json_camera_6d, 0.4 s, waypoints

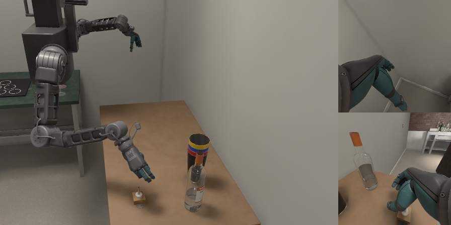R -82 250 1191, 45 69 57, 28 50 -82, 44, tips 15 17 124, 24 76 125, 6 76 125, -10 40 66. L -233 -453 2010, 8 88 47, -44 46 -78, 96, tips 15 12 123, 21 -106 124, 4 -106 125, -13 -107 122. Base. Camera 956, 6 -87 -50
{"right": {"position": [-0.082, 0.250, 1.191], "rotation": [0.846, -0.532, -0.028, 0.285, 0.496, -0.820], "gripper": 0.044, "thumb": [0.015, 0.017, 0.124], "index": [0.024, 0.076, 0.125], "middle": [0.006, 0.076, 0.125], "ring": [-0.010, 0.040, 0.066]}, "left": {"position": [-0.233, -0.453, 2.010], "rotation": [0.896, 0.146, -0.420, -0.438, 0.456, -0.775], "gripper": 0.096, "thumb": [0.015, 0.012, 0.123], "index": [0.021, -0.106, 0.124], "middle": [0.004, -0.106, 0.125], "ring": [-0.013, -0.107, 0.122]}, "base": [0.000, 0.000, 0.000]}

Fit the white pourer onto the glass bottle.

{"right": {"position": [-0.119, 0.288, 1.197], "rotation": [0.967, -0.165, 0.194, 0.252, 0.503, -0.827], "gripper": 0.045, "thumb": [0.015, 0.017, 0.124], "index": [0.024, 0.077, 0.125], "middle": [0.006, 0.076, 0.125], "ring": [-0.010, 0.040, 0.065]}, "left": {"position": [-0.233, -0.453, 2.010], "rotation": [0.896, 0.147, -0.420, -0.438, 0.456, -0.775], "gripper": 0.096, "thumb": [0.015, 0.012, 0.123], "index": [0.021, -0.106, 0.124], "middle": [0.004, -0.106, 0.125], "ring": [-0.013, -0.107, 0.122]}, "base": [0.000, 0.000, 0.000]}
